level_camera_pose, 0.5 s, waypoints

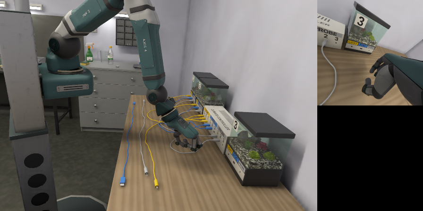R 139 418 666, 13 98 13, 82 -3 -57, 10, tips 17 30 107, 17 65 108, 7 43 74. Base. Camera 491, 3 35 94, 100 -8 0
R535605417513598513582497443010t500500500i500500500m500500500 B500500500

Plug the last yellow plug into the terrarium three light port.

R518608400504596471598490482010i499501500
